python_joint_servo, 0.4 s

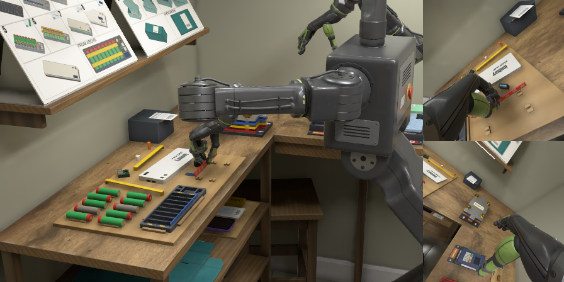R joints -40 76 92 136 98 -102 32, 267 -381 266, 0 0 -100, 100 0 0, 96, tips 15 -12 123, 21 106 124, 4 106 125, -13 107 122, -28 104 102. L joints 93 35 -106 122 46 -81 101, 447 92 46, 0 -1 -100, -100 -9 0, 0, tips 15 -40 124, 23 -53 125, 6 -53 125, -9 -40 58, -21 -40 54. Torso joints 347. Base. Camera -307 1585 721, 41 -84 -35, -90 -43 -3
right.servo_j([-0.692, 1.318, 1.599, 2.375, 1.716, -1.788, 0.567])
right.gripper.move(0.096)
right.move_thumb(0.015, -0.012, 0.123)
right.move_index(0.021, 0.106, 0.124)
right.move_middle(0.004, 0.106, 0.125)
right.move_ring(-0.013, 0.107, 0.122)
right.move_little(-0.028, 0.104, 0.102)
left.servo_j([1.619, 0.602, -1.856, 2.137, 0.807, -1.412, 1.767])
left.gripper.move(0.000)
left.move_thumb(0.015, -0.040, 0.124)
left.move_index(0.023, -0.053, 0.125)
left.move_middle(0.006, -0.053, 0.125)
left.move_ring(-0.009, -0.040, 0.058)
left.move_little(-0.021, -0.040, 0.054)
torso.move(0.347)
base.move(0.000, 0.000, 0.000)

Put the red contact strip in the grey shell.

right.servo_j([-0.694, 1.313, 1.595, 2.382, 1.712, -1.784, 0.568])
left.servo_j([1.690, 0.713, -1.863, 2.184, 0.863, -1.397, 1.663])
left.move_thumb(0.016, -0.049, 0.121)
left.move_index(0.022, -0.048, 0.123)
left.move_middle(0.006, -0.048, 0.123)
left.move_ring(-0.010, -0.042, 0.057)
left.move_little(-0.021, -0.041, 0.051)
torso.move(0.349)
